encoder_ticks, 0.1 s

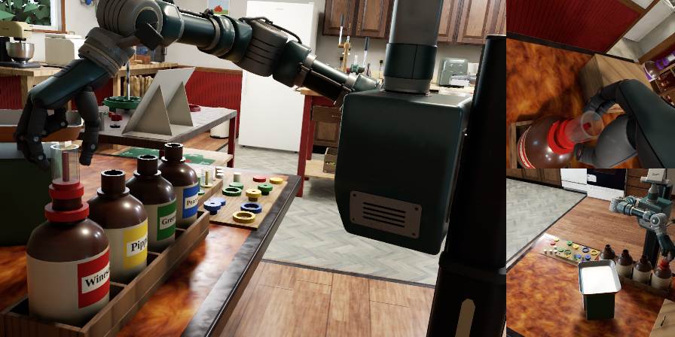R joints 112 -12 -87 74 99 -59 22, 421 348 1033, -2 0 -100, 36 93 0, 40, tips 15 19 125, 24 75 125, 6 73 125, -10 42 57, -22 41 52. Torso joints 576. Base. Camera -111 764 1202, 47 -84 -25, -86 -50 7
3324,1908,1053,2886,3180,1380,2297,40,15,19,125,24,75,125,6,73,125,-10,42,57,-22,41,52,576,0,0,2048

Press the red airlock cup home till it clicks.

3325,1909,1054,2887,3180,1379,2297,41,15,18,125,24,75,125,6,74,125,-10,40,63,-22,40,57,576,0,0,2048
